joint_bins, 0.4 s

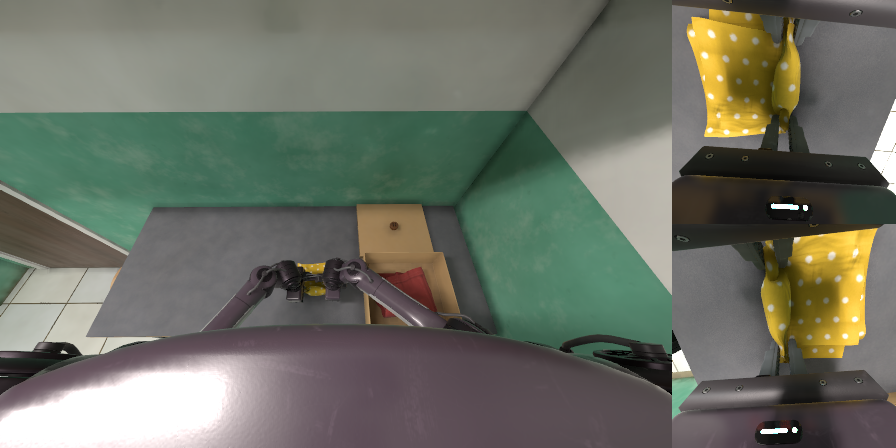R joints 11 6 -50 67 -30 -62 -12, 355 17 14, 3 6 -100, 100 0 3, 12. L joints -4 17 -28 81 -34 -60 -29, 350 126 14, 4 -8 -100, -100 1 -4, 12. Torso joints 940. Base. Head 0 58. Camera 121 1 857, 53 0 -85, 0 -100 0

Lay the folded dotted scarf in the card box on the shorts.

131 126 129 124 128 129 127 12 132 125 130 123 125 127 127 13 128 128 128 128 128 128
